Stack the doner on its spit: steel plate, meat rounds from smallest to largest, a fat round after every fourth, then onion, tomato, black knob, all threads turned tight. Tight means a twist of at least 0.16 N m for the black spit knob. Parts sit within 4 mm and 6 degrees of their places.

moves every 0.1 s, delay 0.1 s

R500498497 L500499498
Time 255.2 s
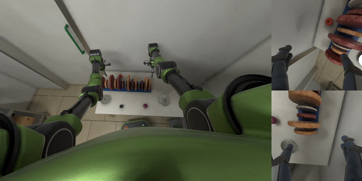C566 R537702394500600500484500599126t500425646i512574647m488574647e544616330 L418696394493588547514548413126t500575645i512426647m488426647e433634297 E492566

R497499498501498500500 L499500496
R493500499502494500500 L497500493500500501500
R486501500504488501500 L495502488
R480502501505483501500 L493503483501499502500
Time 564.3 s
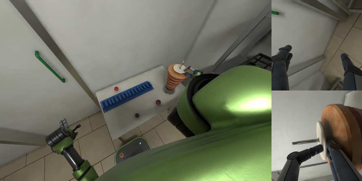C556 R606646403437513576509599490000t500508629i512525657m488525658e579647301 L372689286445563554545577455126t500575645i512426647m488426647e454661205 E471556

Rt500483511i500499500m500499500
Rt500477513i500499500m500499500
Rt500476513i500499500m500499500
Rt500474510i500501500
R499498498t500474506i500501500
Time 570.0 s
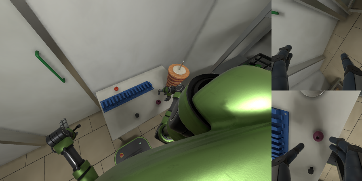C556 R563704364492600506576510436067t500457645i512542647m488542647e544662272 L372689286445563554545577455126t500575645i512426647m488426647e454661205 E471556

R491523497495499494500
R496512498
hold
hold
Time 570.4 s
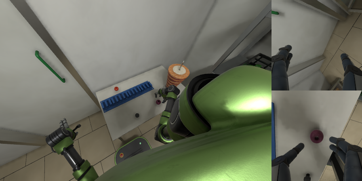C556 R560712363500600500577500436067t500457645i512542647m488542647e543662271 L372689286445563554545577455126t500575645i512426647m488426647e454661205 E471556

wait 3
R500500500
R501500500
hold
hold
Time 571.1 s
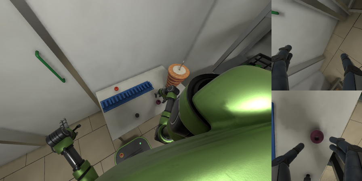C556 R561712363500600500577500436067t500457645i512542647m488542647e543662272 L372689286445563554545577455126t500575645i512426647m488426647e454661205 E471556

hold
R500510499
R500522499
R500532499
R500535499
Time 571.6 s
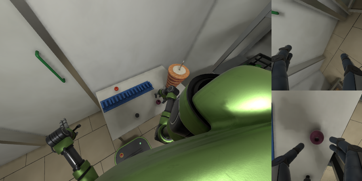C556 R561717363500600500577500436067t500457645i512542647m488542647e543662272 L372689286445563554545577455126t500575645i512426647m488426647e454661205 E471556

R500531499
R500525499
R500515499
hold
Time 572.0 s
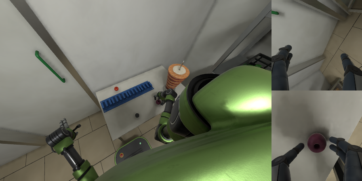C556 R560727363499600500577500436067t500457645i512542647m488542647e544662272 L372689286445563554545577455126t500575645i512426647m488426647e454661205 E471556

hold
hold
Rt500504500i500496500m500496500
Rt500512500i500488500m500488500
Rt500503500i500497500m500498500
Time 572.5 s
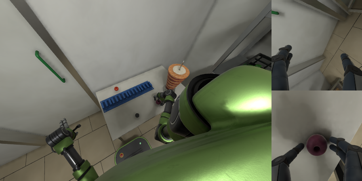C556 R560728363500600500577500436064t500459645i512540647m488540647e544662272 L372689286445563554545577455126t500575645i512426647m488426647e454661205 E471556

Rt500502500i500498500m500498500
Rt500501500i500499500m500499500
Rt500506499i500495499m500495499
Rt500503500i500497500m500497500
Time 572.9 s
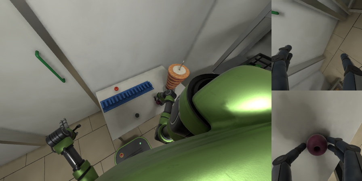C556 R560728363500600500577500436053t500465645i512535647m488535647e544662272 L372689286445563554545577455126t500575645i512426647m488426647e454661205 E471556

Rt500501500i500499500m500495500
Rt500504500i500497500m500498500
Rt500508498i500493499m500495499
R500497499t500512498i500491499m500493499
R500488499
R500476499t500511498i500490499m500491499
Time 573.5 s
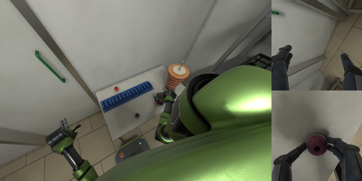C556 R560727363500600500577500436049t500467645i512534647m488533646e544662272 L372689286445563554545577455126t500575645i512426647m488426647e454661205 E471556

R501462499i500490498
R502451500501502499500
R504441503502505499500
R505434506503509500500
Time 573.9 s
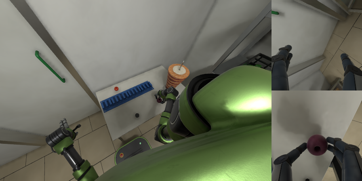C556 R561713364500600501576500435049t500467645i512533647m488533647e543662271 L372689286445563554545577455126t500575645i512426647m488426647e454661205 E471556

R507431511504511500500
R509430514504512500500
R511431518505513500500
R512431519505513501500
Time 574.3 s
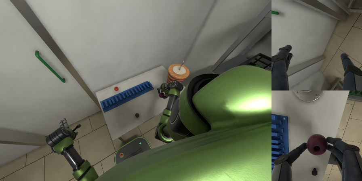C556 R564690368501600506567504425048t500468645i512533646m488532647e545661275 L372689286445563554545577455126t500575645i512426647m488426647e454661205 E471556

R512432520505512501500
R513432520505512501500
R513432521505512501500
R514432521504512501500
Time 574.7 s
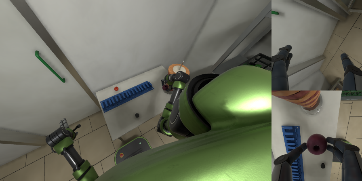C556 R568668375501599512555509417048t500468645i512533646m488532647e549659286 L372689286445563554545577455126t500575645i512426647m488426647e454661205 E471556

R514432522504511501500
R516433522504511501500
R517433523503511501500
R519434524502512502500
